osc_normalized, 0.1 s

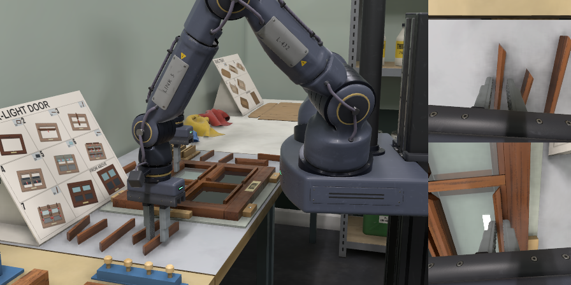R 482 -161 40, 0 0 -100, 98 -21 0, 11. L 433 290 22, 0 0 -100, 96 -30 0, 22. Base. Camera 200 1331 460, 11 -97 -22, -99 -11 -1

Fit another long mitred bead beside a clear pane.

[0.000, 0.000, 0.000, 0.000, 0.000, 0.000, 0.53, 0.000, 0.002, 0.001, 0.000, 0.000, 0.000, 1.00, 0.000, 0.000, 0.000]
